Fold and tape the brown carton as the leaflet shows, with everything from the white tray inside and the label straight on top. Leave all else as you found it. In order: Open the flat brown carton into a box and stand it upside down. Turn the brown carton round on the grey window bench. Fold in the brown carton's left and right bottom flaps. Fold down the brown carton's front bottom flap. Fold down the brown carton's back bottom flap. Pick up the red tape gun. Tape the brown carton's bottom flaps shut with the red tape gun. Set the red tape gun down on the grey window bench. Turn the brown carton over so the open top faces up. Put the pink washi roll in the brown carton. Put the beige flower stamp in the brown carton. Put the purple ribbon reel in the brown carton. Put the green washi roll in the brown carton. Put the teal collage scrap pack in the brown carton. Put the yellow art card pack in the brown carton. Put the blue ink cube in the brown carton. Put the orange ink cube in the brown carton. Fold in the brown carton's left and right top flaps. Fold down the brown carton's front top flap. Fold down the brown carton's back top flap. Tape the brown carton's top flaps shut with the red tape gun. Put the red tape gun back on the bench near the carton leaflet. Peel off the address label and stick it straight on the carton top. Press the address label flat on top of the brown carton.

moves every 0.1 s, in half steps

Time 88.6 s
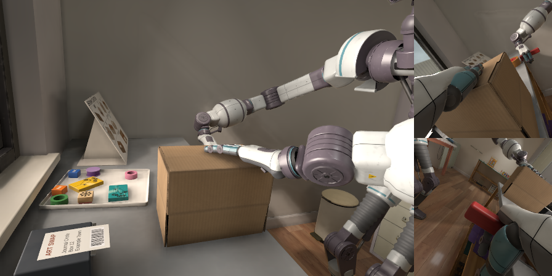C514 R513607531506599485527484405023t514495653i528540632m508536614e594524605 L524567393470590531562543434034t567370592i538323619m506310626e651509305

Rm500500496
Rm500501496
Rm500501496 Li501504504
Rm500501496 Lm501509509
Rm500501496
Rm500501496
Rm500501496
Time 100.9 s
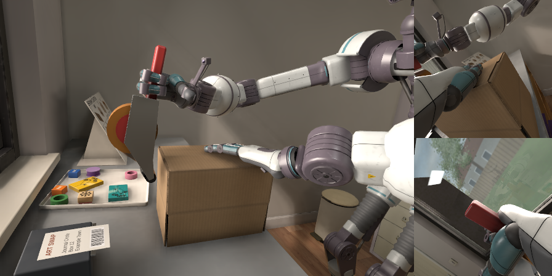C514 R474506377516497401401494485033t509496652i530548584m508551581e543515534 L524567394470590531562543434033t565370591i538323619m506310625e652509305

R512510506512500476500e471370525
R510506507511502481500e476388518 Li499503504
Re487436510 Li499501502
Rt495501499i500503497m501496497 Lt499500501
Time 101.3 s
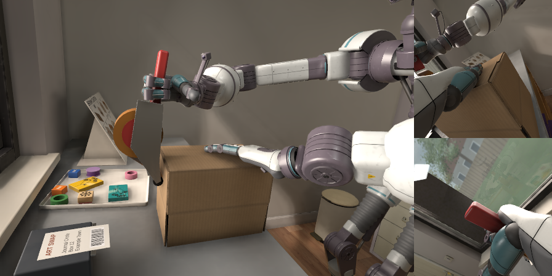C514 R476507379515499401401506485034t509496652i529548584m507553582e539499538 L524567393471590531562543434033t565370591i538322619m506310625e651509305

Rm501495497 Li500502503m501511511
Rm502494497 Li500503504
R506494498t499500500i501503498m501496496e494458502 Li500502502
R510484500504500495500m501498494e491440505 Li500503503
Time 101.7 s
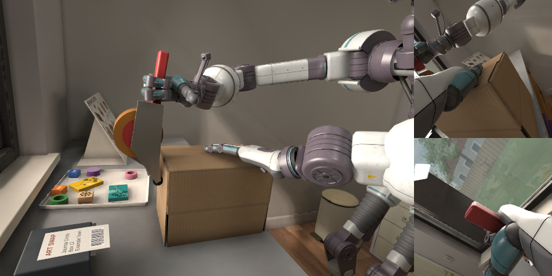C514 R476507379515500401401505485031t504497651i529547583m508549583e539499538 L524567394470590531562543434033t565370592i537322619m506310625e652509305

R514476502i502504500m500500492e492434509 Li500503503m501511511
R517478502e493438510 Li500502501
R522478503503500498500e495452509 Li500502501m501510511
R526482505501500502500t496501499i500504499m499499498e498464514 Li500502501
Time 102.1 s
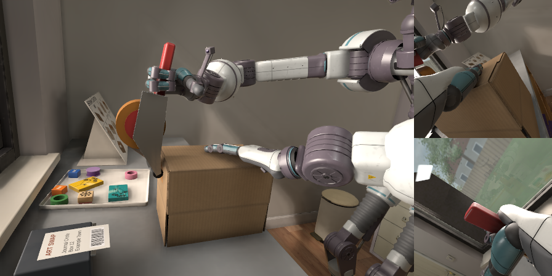C514 R478502380515499401401504485032t504496652i529547584m508551582e539495540 L524567394470590532561544434032t565370592i537323620m506311626e652509305

R531484504499500506500i500504500m499499496e499478516 Li500503502
R536484505499500508500i501505500m500498494 Li500502500
R538488506499500511500i502505501 Li500501498m501509510
R538486506497500512500m501498494 Li500500497m501509510
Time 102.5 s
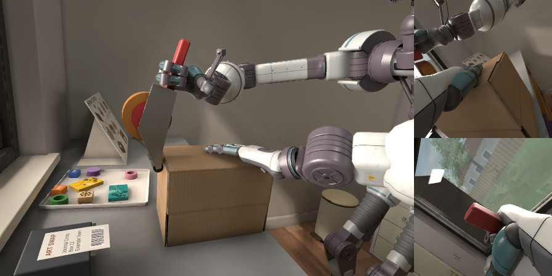C514 R485499382515498401402492485031t500497651i529547584m507551582e540499544 L524567393470590532562544434033t565370592i538323619m506310626e652509305

R540494507495500514500i503505502m502499494 Li500502499m501510510
R542498508495500516500 Li500501500m500512512
R543504510493500518500 Lm500511511
R540504510493500518500 Li500501501m500510510
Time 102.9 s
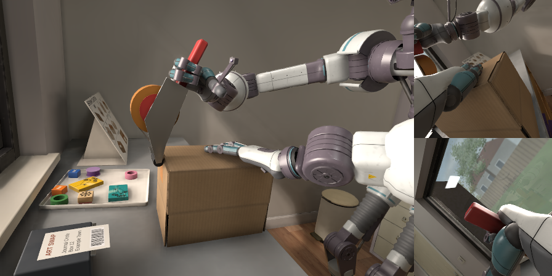C514 R492498384516496401404475485031t500497651i531547586m508551582e544511547 L524567393470590531562543434033t565370592i538323617m506310625e652509304

R540508510494500515500 Li500501502
R540510510494502515500 Lm500511510
R539514511492500516500 Li500501503
R539514511493500518500 Lm501511511
